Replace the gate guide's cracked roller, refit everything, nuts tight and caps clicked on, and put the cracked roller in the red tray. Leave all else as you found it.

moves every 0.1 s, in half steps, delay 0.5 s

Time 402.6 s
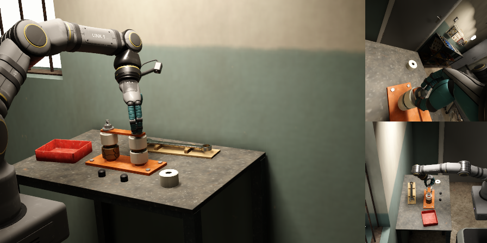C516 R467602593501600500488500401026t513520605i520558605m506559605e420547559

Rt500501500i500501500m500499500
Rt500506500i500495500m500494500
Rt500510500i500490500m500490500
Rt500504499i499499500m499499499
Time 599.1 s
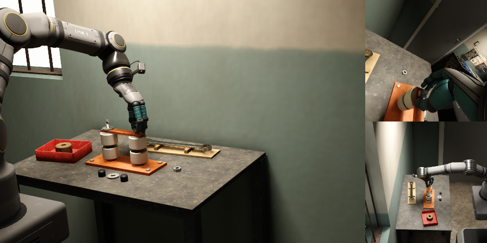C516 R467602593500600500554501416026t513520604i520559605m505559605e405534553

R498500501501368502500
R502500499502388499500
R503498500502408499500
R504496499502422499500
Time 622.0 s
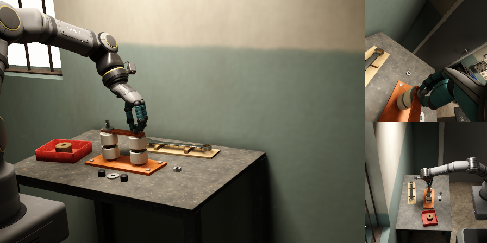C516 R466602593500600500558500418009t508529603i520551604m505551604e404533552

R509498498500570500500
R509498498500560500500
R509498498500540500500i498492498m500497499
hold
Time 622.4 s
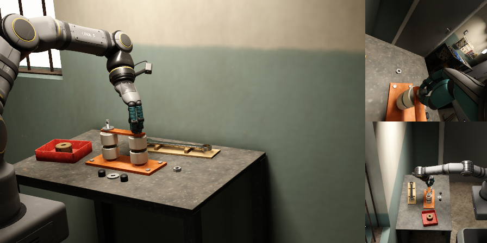C516 R466602593500600500521500402006t507531603i520552605m505548603e411540557

hold
hold
R507504500502502499500i499492497m500496498
Rt508500500i499496498m500499499
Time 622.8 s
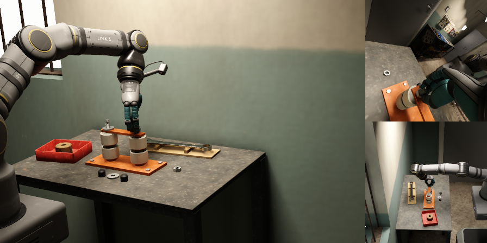C516 R466602593500600499483499401001t505535602i520551605m505547603e419547559

Rt507489504i500503500m501507501
Rt506481504i500509500m501513501
R507502500t506478505i500510501m501513502
R507504500t508476504i500508500
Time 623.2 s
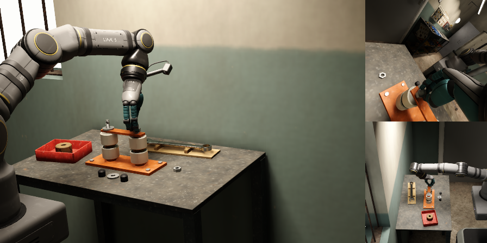C516 R466602593500600499475499403000t506539600i520551605m505547604e421548559

Rt509480502i500503500
Rt503494501m500501500
Rt500502500
hold
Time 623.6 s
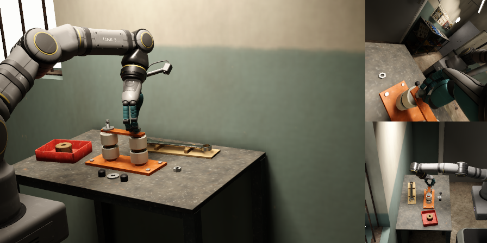C516 R466602593500600500474500403009t506534601i520556605m505555605e421548559

Rt499504500
hold
hold
hold
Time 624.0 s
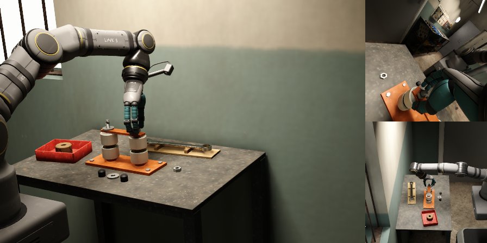C516 R467602593500600500474500403035t514513605i520561605m506561606e421548559

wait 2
R502500499500496500500
R502500499500476500500
R500500500500450500500
R500498500500430500500
R500498500500422500500
R500498500500440500500
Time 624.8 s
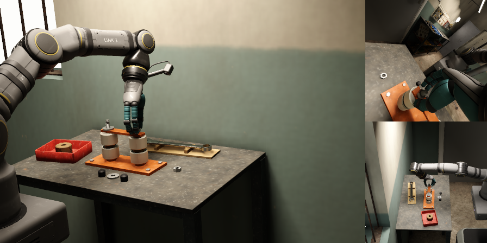C516 R467602593500600500474500403030t513518605i520561605m506561605e421548559

hold
hold
hold
hold
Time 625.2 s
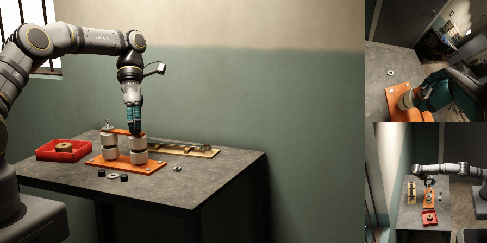C516 R467603593500600500501500400030t513518605i520561605m506561605e416545559

R502498499500500500500t500506500i500495500m500495500
Rt500511500i500490500m500489500
Rt499512500i500488500m500488500
Rt500506499i500497500m500497499
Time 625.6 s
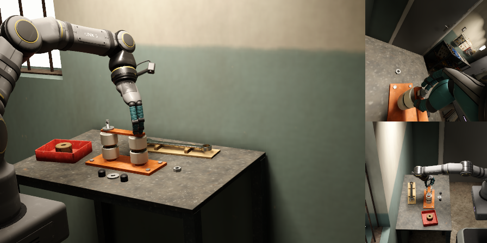C516 R467603593500600500522500402030t513518605i520561605m506561605e411540557

R502500499t501512496i499495498m499495497
Rt502519492i498492496m499492495
R502500499500498500500t502520492i498491497m499490496
R500498497500492500500t502520492i498490496m500490496
R500498497500482500500
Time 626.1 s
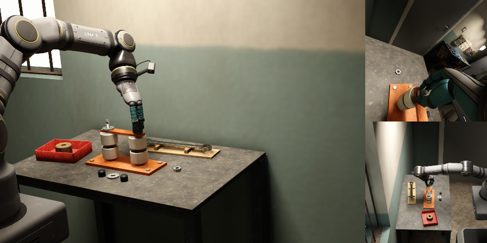C516 R467602593500600500522500402013t513526605i520552606m506552606e411540557

R502498499500470500500m500492497
R502498499500456500500i499490497
R502498499500440500500
R502498499500420500500
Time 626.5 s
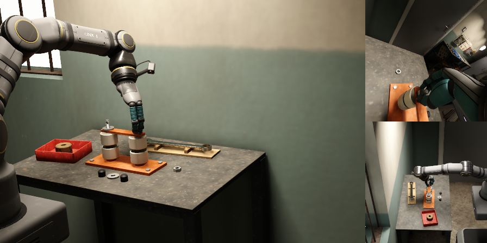C516 R467603593500600500522500402010t513529604i520552605m505551604e411540557

R502498499500396500500t499517494i499493498m500492497
R502498499500378500500t498518493
R500498497499366498500t497519492i498493497m500492496
R500498497499362498500
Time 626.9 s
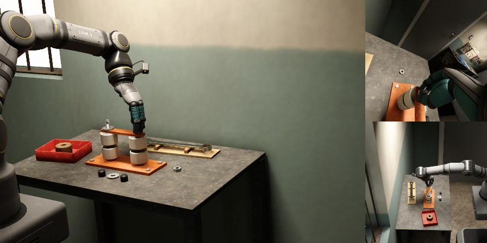C516 R467603593500600500539500408010t514528604i520551605m505551605e408537556

R499498498500360500500t493518492
R499498498500362500500t490517493i499492497
R498500494500370500500t494514494m499491496
R497502492500378500500
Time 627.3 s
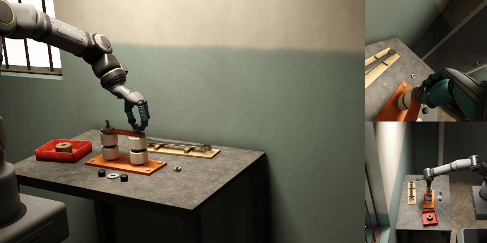C516 R467602593500600500583500444008t518529604i520550605m505550605e402528548

R500500493500396500500
R500500493500410500500
R501498494500422500500t492503499i499493498
R501498494500426500500
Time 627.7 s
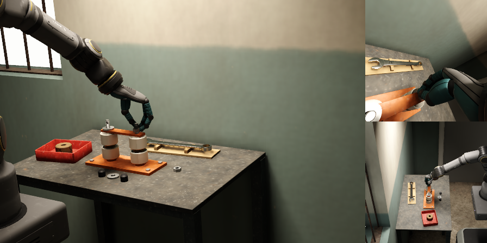C516 R467602594500600500598500519000t521539600i519547603m505550604e402516532

R500498493500424500500
R500498493500420500500t492503499i498490497m501492497
R500496493501414502500
R501496494502398503500i498488496
